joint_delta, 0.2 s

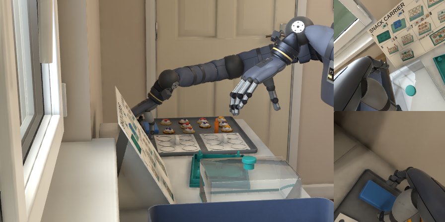R joints 71 24 -71 57 44 -61 44, 747 -197 830, 0 0 -100, 99 -12 0, 61, tips 15 9 124, 24 85 126, 6 85 125, -10 40 66, -22 39 59. L joints 94 69 -73 111 74 -82 42, 534 321 1052, 0 0 -100, -100 0 0, 96, tips 15 12 123, 21 -106 124, 4 -106 125, -13 -107 122, -28 -104 102. Torso joints 627. Base. Camera 1061 1617 1411, -21 -94 -26, -98 22 0

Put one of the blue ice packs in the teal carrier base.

R486491498482491517499499t500501500i500498500m500499500r500500500l500500500 L500501500501500500500500 B500500500
